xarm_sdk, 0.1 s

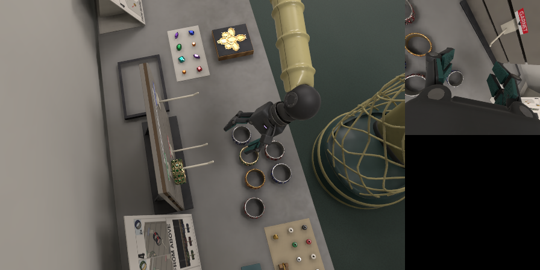R 796 -168 172, 58 -17 -80, 32 -85 41, 81. Base. Camera 994 88 1063, -10 -32 -94, -91 41 -4
arm.set_servo_cartesian([795.8, -167.5, 171.9, 152.8, -26.0, 33.2])
arm.set_gripper_position(616)
base.move(0.0, 0.0, 0.0)

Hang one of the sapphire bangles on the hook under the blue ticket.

arm.set_servo_cartesian([779.8, -184.7, 150.5, 159.9, -19.2, 32.4])
